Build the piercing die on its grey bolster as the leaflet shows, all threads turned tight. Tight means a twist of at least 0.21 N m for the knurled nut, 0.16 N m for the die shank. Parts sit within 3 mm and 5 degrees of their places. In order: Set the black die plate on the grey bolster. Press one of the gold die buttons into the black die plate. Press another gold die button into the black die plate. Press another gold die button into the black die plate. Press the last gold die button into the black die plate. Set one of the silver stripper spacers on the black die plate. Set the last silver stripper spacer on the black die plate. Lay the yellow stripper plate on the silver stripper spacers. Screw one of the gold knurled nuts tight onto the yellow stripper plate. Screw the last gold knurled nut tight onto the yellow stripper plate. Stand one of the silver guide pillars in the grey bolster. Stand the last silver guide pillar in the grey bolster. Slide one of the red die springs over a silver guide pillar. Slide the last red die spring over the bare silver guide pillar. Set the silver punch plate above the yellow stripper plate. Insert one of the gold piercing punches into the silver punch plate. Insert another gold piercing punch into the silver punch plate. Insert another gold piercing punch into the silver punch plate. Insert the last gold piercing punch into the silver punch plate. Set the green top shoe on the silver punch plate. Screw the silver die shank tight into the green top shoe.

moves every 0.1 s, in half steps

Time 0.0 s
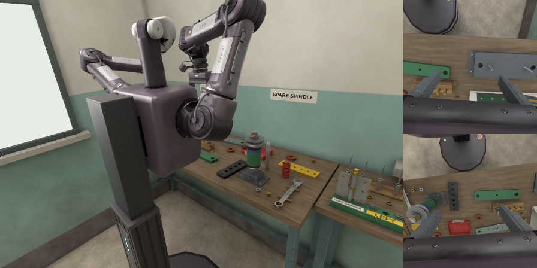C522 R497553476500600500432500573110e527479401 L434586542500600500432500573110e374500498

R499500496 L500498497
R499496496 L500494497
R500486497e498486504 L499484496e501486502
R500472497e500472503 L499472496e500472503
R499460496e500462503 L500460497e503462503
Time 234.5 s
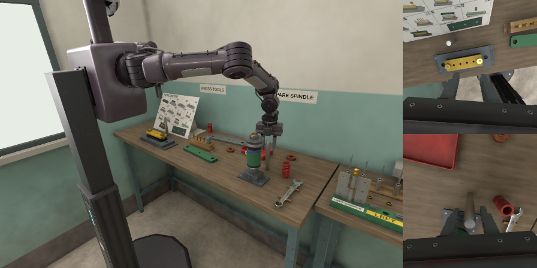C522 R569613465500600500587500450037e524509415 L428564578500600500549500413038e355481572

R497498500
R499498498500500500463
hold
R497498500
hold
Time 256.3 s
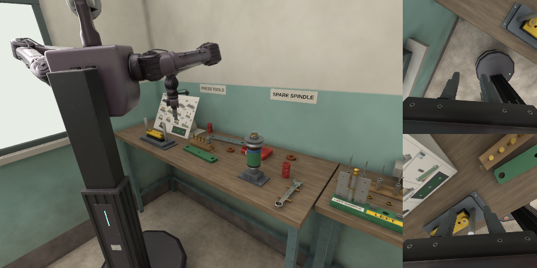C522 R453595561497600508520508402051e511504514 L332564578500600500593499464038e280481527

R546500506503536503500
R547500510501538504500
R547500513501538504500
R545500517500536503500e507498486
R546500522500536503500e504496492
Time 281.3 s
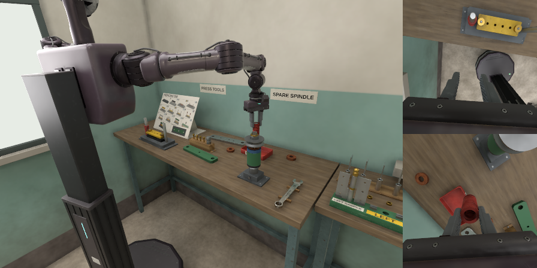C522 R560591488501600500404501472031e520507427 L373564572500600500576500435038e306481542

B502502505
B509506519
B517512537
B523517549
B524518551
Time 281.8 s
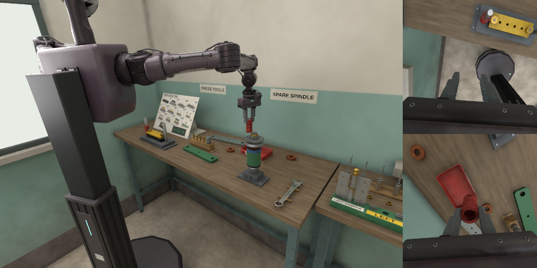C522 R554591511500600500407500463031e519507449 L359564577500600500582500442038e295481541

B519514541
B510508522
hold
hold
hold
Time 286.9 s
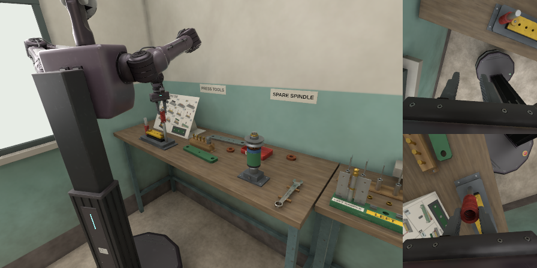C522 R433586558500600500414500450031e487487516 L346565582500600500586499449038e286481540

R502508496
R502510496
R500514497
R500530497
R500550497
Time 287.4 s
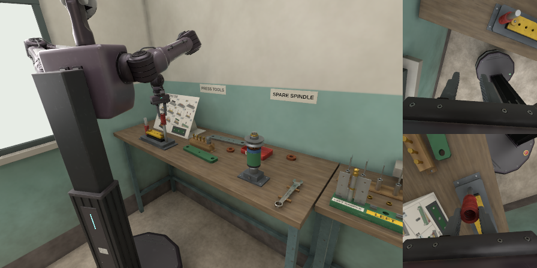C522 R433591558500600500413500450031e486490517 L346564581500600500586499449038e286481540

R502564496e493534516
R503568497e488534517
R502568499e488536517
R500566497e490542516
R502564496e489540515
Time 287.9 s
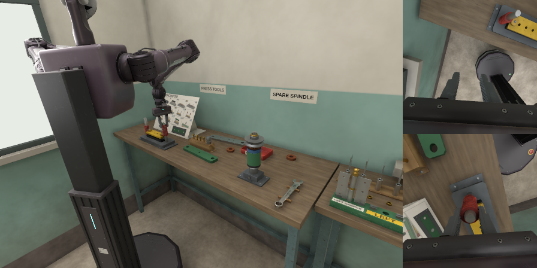C522 R433609558500600500414500450031e484500521 L346564582500600500586499449038e286481540

R502558496e489536512
R500540497e489528509
R500524497e492518506
Re495506504
R502500496
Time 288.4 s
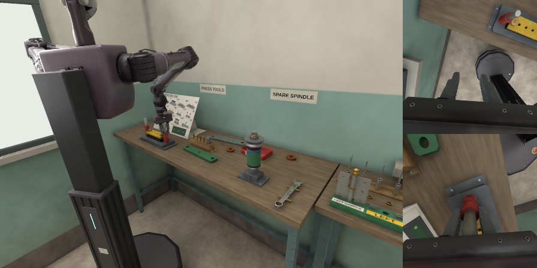C522 R433620558500600500414500450031e482506523 L346564582501600500586499449038e286481540

hold
hold
R503500497500500500513
hold
hold
hold
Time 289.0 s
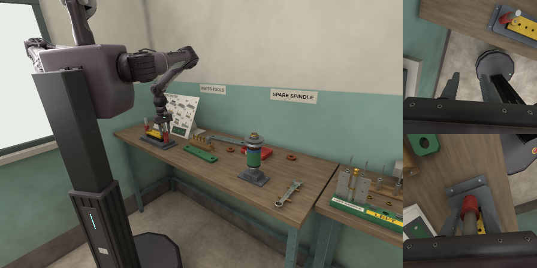C522 R433620558500600500414500450044e482506523 L346565581501600500586499449038e286481540

hold
R500498497
R500492497
R500466497
R500434497
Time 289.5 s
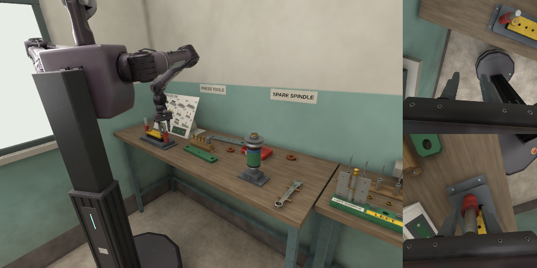C522 R433615558500600500414500450044e483505522 L346565582500600500586499449038e286481540

R500408497e514446483
R505396496e513438479
R527404498498498501500e523444468
R554424497498494501529
R583470497500492500500
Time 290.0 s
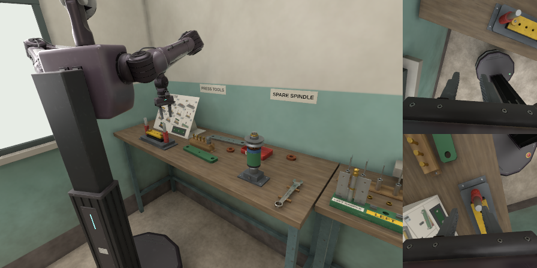C522 R441591558500600500415500447044e490490514 L346565581501600500586499449038e286481540

R601514497500490500500
R608536496500488500500
R605538499500488500500
R604538497500488500500e533532468
R604538497502488499500e535538464
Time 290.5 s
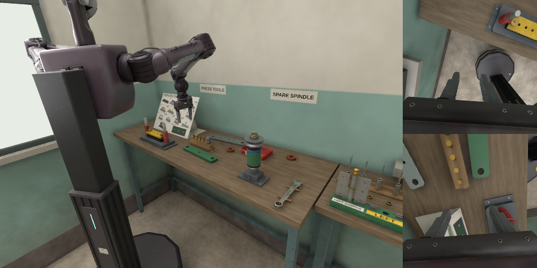C522 R470601558499600500421499438073e502495502 L346564581500600500586499449038e286481540

R604538495502490499500e527540470
R604538497500490500500e522540474
R604538497500488500500e518538478
R604538497502488499500
R602536499502488499500e505532493
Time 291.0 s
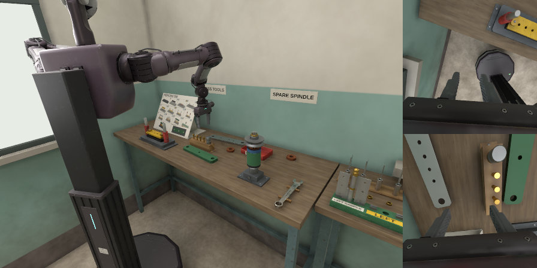C522 R496611558499600500428499431073e509505494 L347564581500600500586500449038e286481540

R604536497500488497500
R604538497502488499500
R602538499502488499500e494536518
R597542498500490500500
R586548497500492500500
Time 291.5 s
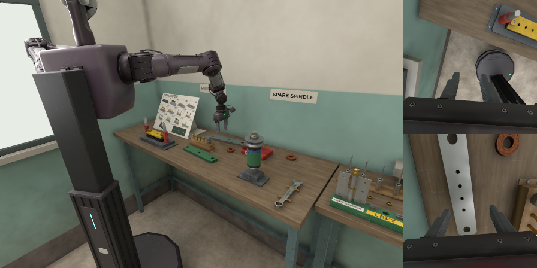C522 R527624558499600499436499423073e508514496 L347564581500600500586500449038e286481540

R556552498502494499500
R524550498
R504530499e484536516
hold
hold
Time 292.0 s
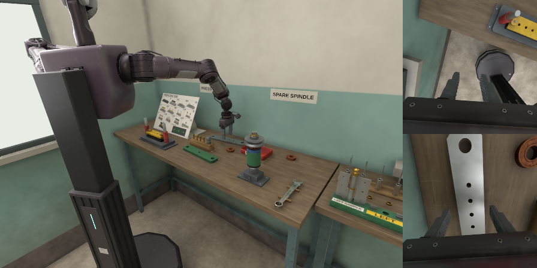C522 R532633558500600500438500422073e504522500 L347564581500600500586500449038e286481540

hold
hold
hold
hold
R496498498
hold
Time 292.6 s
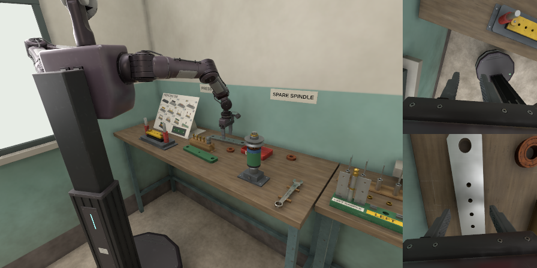C522 R532633558500600500437500422073e504522500 L347564581500600500586500449038e286481540

hold
hold
R496512495
R496528495499498498500
R496532495
R496526495
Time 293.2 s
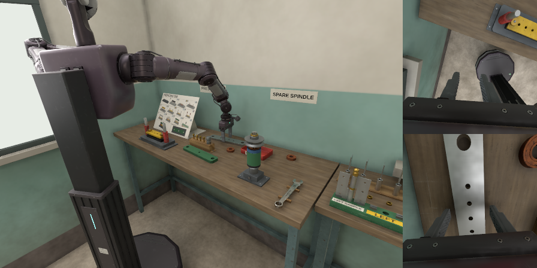C522 R532638558500600499438500421073e502526502 L347564581500600500586500449038e286481540

R497514497
hold
R497496497
R499496496502500499460
R499498496502500499460
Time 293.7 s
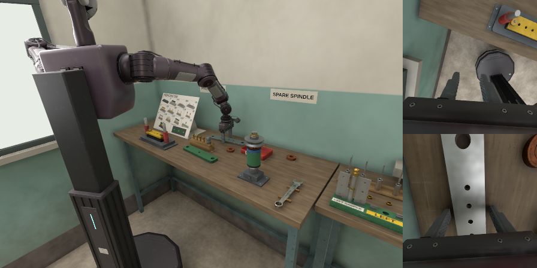C522 R532640558501600500438500421073e502527502 L347564581500600500586500449038e286481540

R497498497500500500460
R497498497500500500460
R497498497500500500460
R497498497500500500490
R497498497500500500490
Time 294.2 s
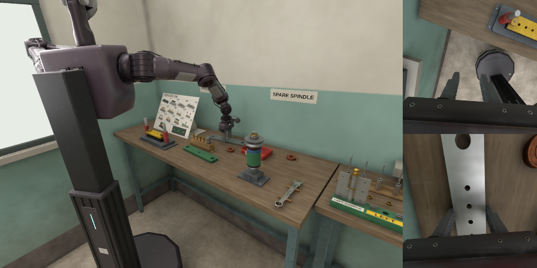C522 R532640558501600500438500421056e502527502 L347564581500600500586500449038e286481540

R497498497500500500490
hold
hold
hold
hold
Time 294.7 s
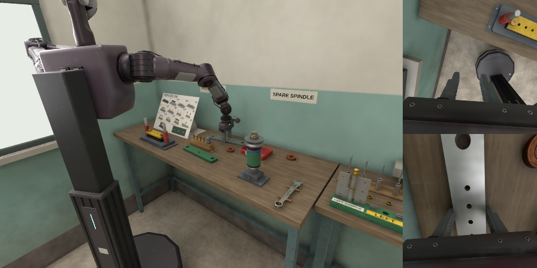C522 R532640558501600500438500422056e502527502 L347564581500600500586500449038e286481540

R496466498
R493434498
R483402504
R462390501503502500500
R438388500
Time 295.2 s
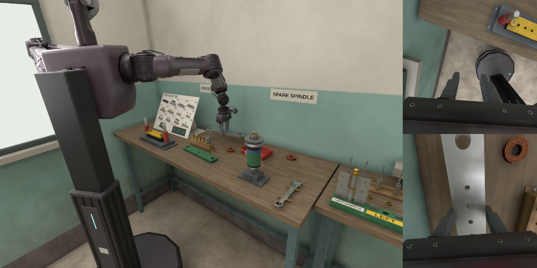C522 R527622558501600500438500422056e508517495 L347564581500600500586500449038e286481539

R419404499500502500500
R404432503500504500500e505468493
R399452506e500478503
R394460507501502502500e495486509
R393460508501502502500e491492520 Le508498506
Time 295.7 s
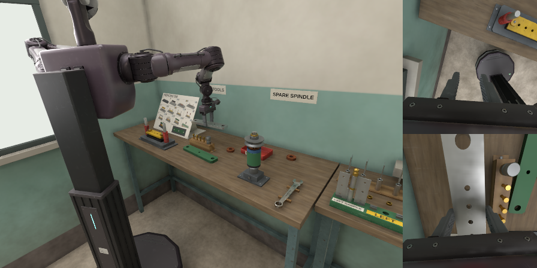C522 R501609559501600500435500424056e510509491 L347564582500600500586500449038e286481540

R394460510e484494531 Le508500506
R393460515500502500500e481488539
R396462521e471492553 Le504504505
R398460530500502500500e465478558
R401460537501502502500e452474568
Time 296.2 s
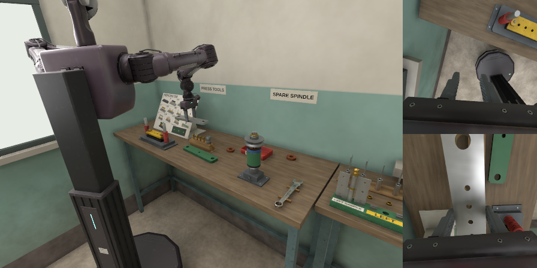C522 R473601565501600499433500426056e504506501 L347564581500600500586500449038e286482540

R405462542e443470570
R408462545500502500500e437466568
R413462548e430476566
R412458554503502500500e427486563
R414464553e417482560
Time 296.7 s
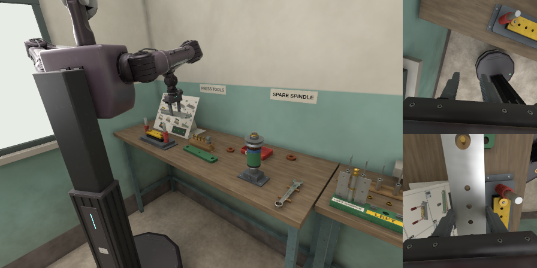C522 R450594577501600499431500427056e488500518 L346564582500600500586500449038e286481540

R414472553501502502500e408482558
R423480551500502500500e407494551
R449504532e439514532
R479526509e470524517
R502520496e486518509
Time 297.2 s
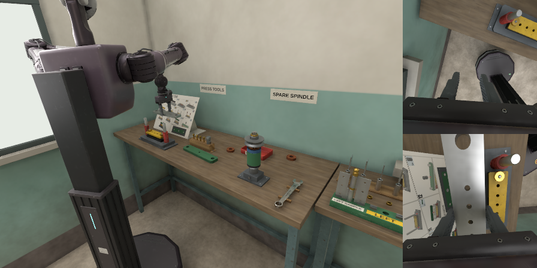C522 R433595588501600499430500428056e470500529 L346565582501600500586499449038e286481540

Re493504504
hold
R501490494
R493490495
R472492482
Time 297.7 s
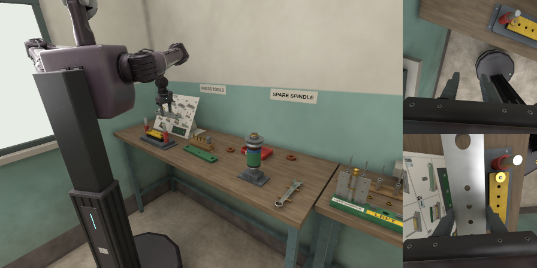C522 R433597588501600499430500428056e470501529 L346565582500600500586499449038e286482540

R448492468
R432494458
R428492456e470502511
R433492459501500502500e472500510
R448494468e478502508
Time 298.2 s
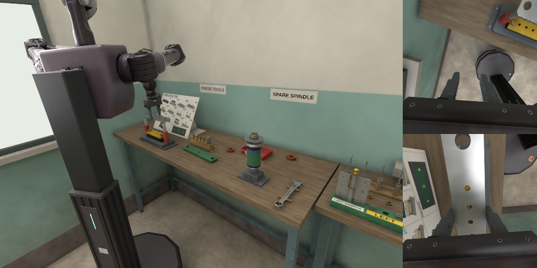C522 R415598578501600499430500429056e466502531 L346565581501600500586499449038e286481540

R473498483e482508507
R494502492500500500500e488508505
R505504496e490504503
R505504496e490506503
R502500496e494506502
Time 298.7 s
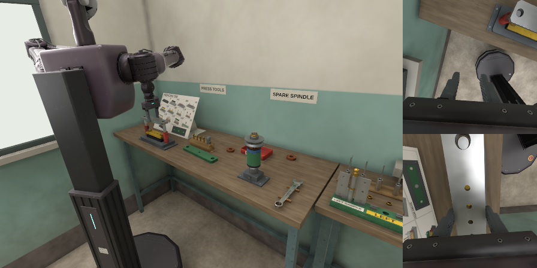C522 R413601577501600499430500429056e464504531 L346565582500600500586499449038e286481540

R501500494e494508502
R499498496e494504502
Re491498502
R502488496
hold
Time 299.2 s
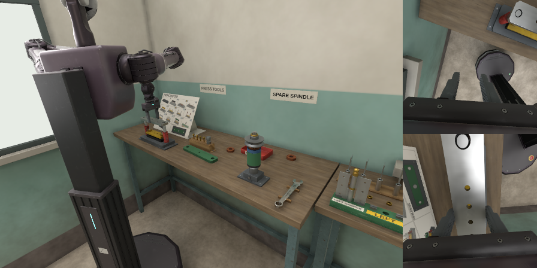C522 R413603577501600499430500429056e463505531 L346565582501600500586499449038e286482540

R502492496
R502512496
R502530496
R501536494
R500532497
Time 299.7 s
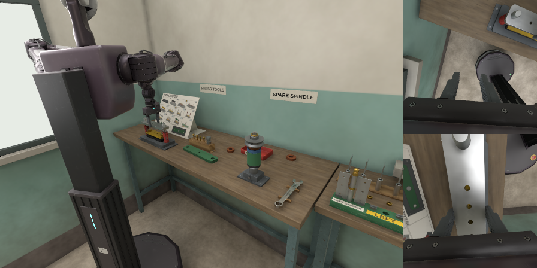C522 R413611577501600499430500429056e462509532 L346565582500600500586499449038e286482540

R502520496
R502508496
R499496496
hold
hold
hold
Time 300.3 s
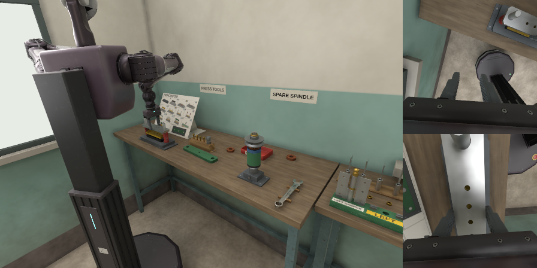C522 R412615577501600499430500429056e462512532 L346565582500600500586499449038e286482540

hold
R502490496
R503490495
R505488493
Re495490504
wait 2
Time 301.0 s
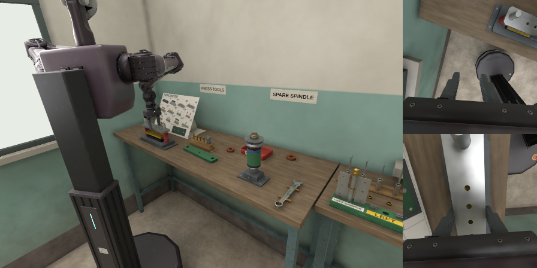C522 R413615577501600499430500429056e462511532 L346565582500600500586499449038e286481540

R501498494500500500510
hold
hold
hold
R503498497
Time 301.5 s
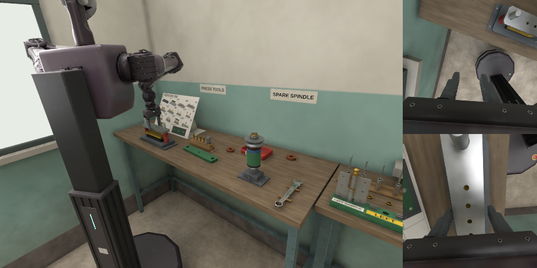C522 R413614576501600500430500429066e462511532 L346565581501600500586499449038e286481540

R505476496
R506444495
R517420489
R533412481500500500464e537440482
R557430469e552444472
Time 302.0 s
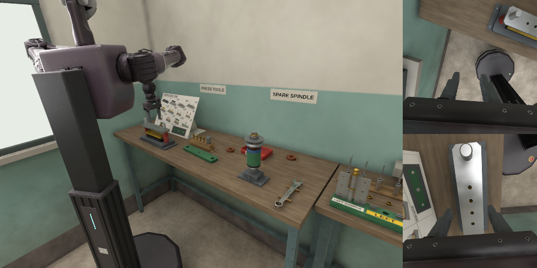C522 R416599575501600500430500429066e468502530 L346565581501600500586499449038e286481540

R578456459e572466462
R590482452e575484456
R593500452
R593510452
R593512449500502500500
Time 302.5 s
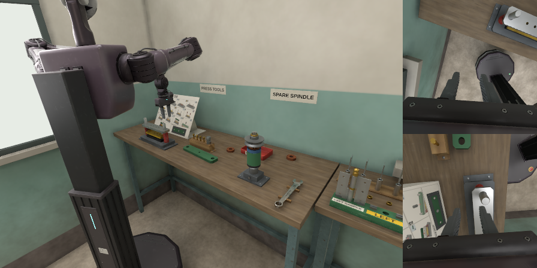C522 R440595563501600500430500429030e489497516 L346565581500600500586499449038e286481540

R593512449
R593512449500500500500e558500435
R591512451e552498431
R591512451e547506431
R593512452e542510429
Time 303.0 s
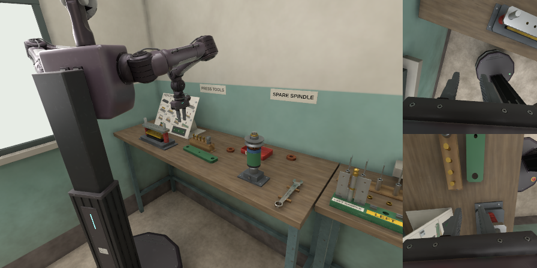C522 R466598551500600500430500429030e506498497 L346565581500600500586499449038e286482540

R593512452e537510428
R591516451500500500500e531512428
R588520453
R576540461e518534449
R560562469e513550466
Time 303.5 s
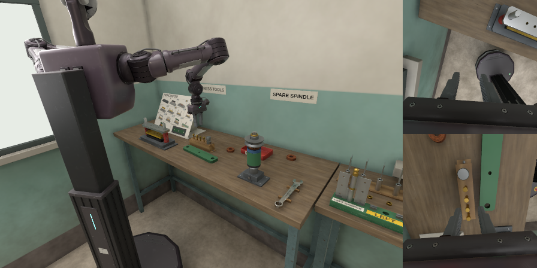C522 R488603540500600500430500429030e515503477 L347564581500600500586500449038e286482540

R534566482
R514554491
R500530497502500499500
hold
R497498497
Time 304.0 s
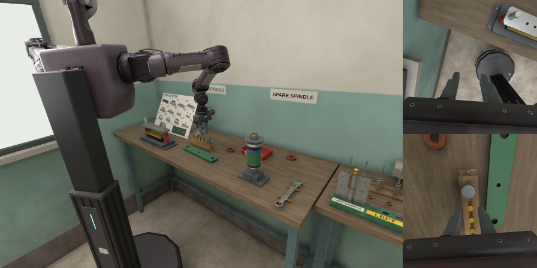C522 R495617536500600500430500429030e515509476 L347565582500600500586500449038e286481540

hold
hold
hold
R498498501
R497500503
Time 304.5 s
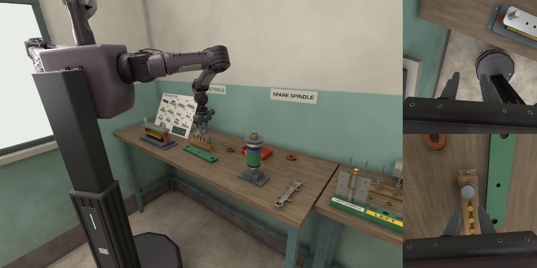C522 R495617536500600500430500429030e515509476 L347564581500600500586500449038e286481540

hold
hold
hold
R499512498
R499526498
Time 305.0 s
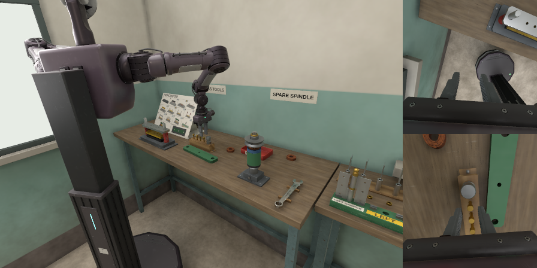C522 R495619537500600500430500429030e515510477 L347564581500600500586500449038e286481540

R497528497
R499522498500500500500
hold
R499502498
R497498497500500500470
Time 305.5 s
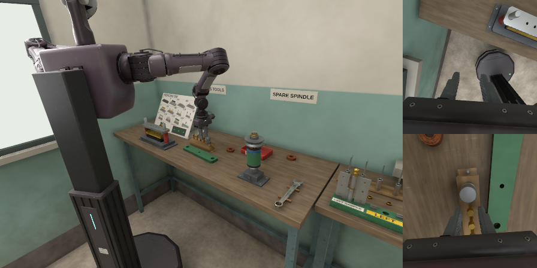C522 R494623537500600500430500429030e515511479 L347564581500600500586500449038e286481540

hold
R499498498
hold
hold
hold
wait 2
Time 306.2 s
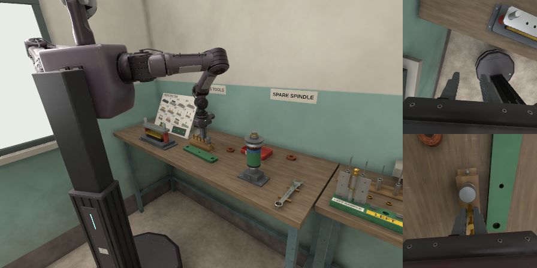C522 R494623537500600500430500429011e515511479 L347564581500600500586500449038e286481540

R499470498
R499438498
R497412500
R494400499
R481398505
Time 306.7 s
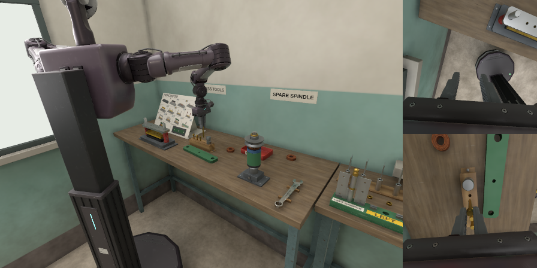C522 R494606537500600500429500429011e516507472 L347564581500600500586500449038e286481540

R465406514
R442422524e489464540
R423440532e480452563
R411460537e471450575
R405474539e467458579
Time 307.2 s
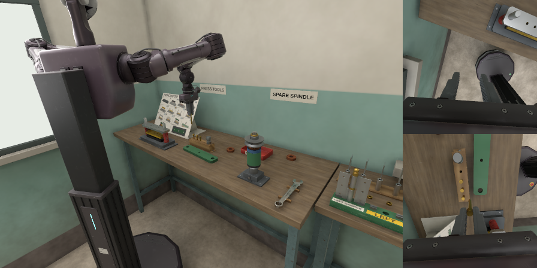C522 R475586545501600500429500429011e512497483 L347565581500600500586500449038e286481540

R405480539e459470583
R405482539e451466582
R407486538e444470580
R407484541e441480577
R405484539e439492574
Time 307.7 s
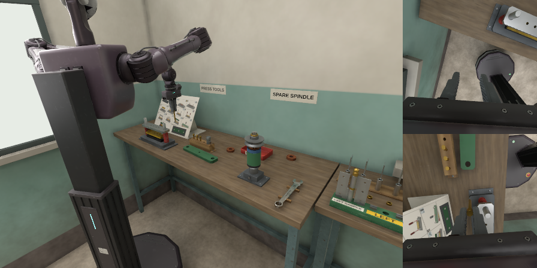C522 R452583555501600500429500429011e498488504 L346564581500600500586500449038e286481540

R407484541e435494569
R407486541e428492564
R408492539e418480557
R419518533e419494553
R436544526
